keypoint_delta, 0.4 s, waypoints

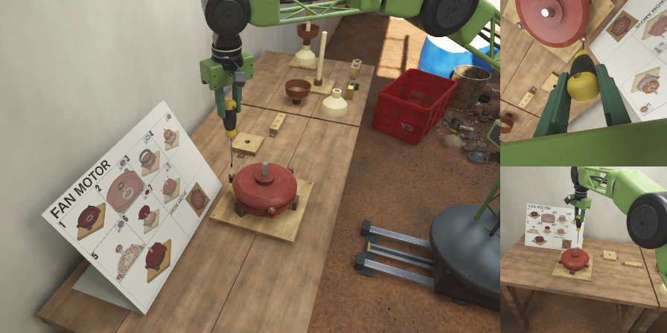R -51 453 725, -1 100 0, -82 -1 -57, 32. Base. Camera 728, 0 65 76, 100 0 0

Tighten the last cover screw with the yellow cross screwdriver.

R499514502473499482526499518
